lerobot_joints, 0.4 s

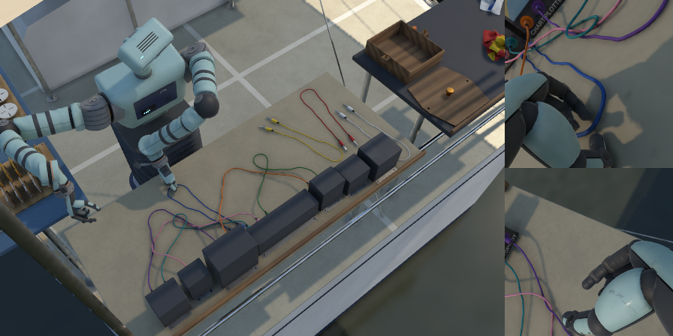R joints 120 131 -98 124 -98 72 -77, 438 -423 219, 56 66 -50, 18 -68 -71, 18, tips 13 18 105, 13 61 105, 5 37 62. L joints 122 4 -102 104 -142 96 -71, 370 -129 -3, 0 0 -100, -100 -10 0, 10, tips 14 -24 91, 15 -55 91, 5 -37 62. Torso joints 170. Base. Camera 1367 -400 1628, -45 30 -84, 60 80 -3
{"right_j1.pos": 119.6, "right_j2.pos": 130.6, "right_j3.pos": -98.2, "right_j4.pos": 123.5, "right_j5.pos": -98.0, "right_j6.pos": 72.2, "right_j7.pos": -77.0, "right_grip.pos": 23, "right_thumb_x.pos": 13.2, "right_thumb_y.pos": 17.9, "right_thumb_z.pos": 104.8, "right_index_x.pos": 12.8, "right_index_y.pos": 61.1, "right_index_z.pos": 105.3, "right_middle_x.pos": 5.3, "right_middle_y.pos": 36.7, "right_middle_z.pos": 62.1, "left_j1.pos": 122.1, "left_j2.pos": 3.9, "left_j3.pos": -102.1, "left_j4.pos": 103.7, "left_j5.pos": -142.0, "left_j6.pos": 95.9, "left_j7.pos": -71.3, "left_grip.pos": 12, "left_thumb_x.pos": 14.3, "left_thumb_y.pos": -23.7, "left_thumb_z.pos": 90.6, "left_index_x.pos": 14.6, "left_index_y.pos": -55.3, "left_index_z.pos": 91.2, "left_middle_x.pos": 5.0, "left_middle_y.pos": -36.5, "left_middle_z.pos": 62.0, "t1.pos": 170.4, "forward.pos": 0.0, "left.pos": 0.0, "turn_left.pos": 0.0}

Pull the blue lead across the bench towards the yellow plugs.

{"right_j1.pos": 119.6, "right_j2.pos": 130.6, "right_j3.pos": -98.2, "right_j4.pos": 123.5, "right_j5.pos": -98.0, "right_j6.pos": 72.2, "right_j7.pos": -77.1, "right_grip.pos": 23, "right_thumb_x.pos": 13.3, "right_thumb_y.pos": 18.0, "right_thumb_z.pos": 104.8, "right_index_x.pos": 12.8, "right_index_y.pos": 61.0, "right_index_z.pos": 105.4, "right_middle_x.pos": 5.2, "right_middle_y.pos": 36.9, "right_middle_z.pos": 62.6, "left_j1.pos": 122.0, "left_j2.pos": 3.8, "left_j3.pos": -102.2, "left_j4.pos": 103.6, "left_j5.pos": -142.0, "left_j6.pos": 95.8, "left_j7.pos": -71.4, "left_grip.pos": 3, "left_thumb_x.pos": 14.3, "left_thumb_y.pos": -28.7, "left_thumb_z.pos": 90.6, "left_index_x.pos": 14.6, "left_index_y.pos": -50.4, "left_index_z.pos": 92.2, "left_middle_x.pos": 4.4, "left_middle_y.pos": -36.6, "left_middle_z.pos": 62.0, "t1.pos": 170.3, "forward.pos": 0.2, "left.pos": 0.0, "turn_left.pos": 0.0}
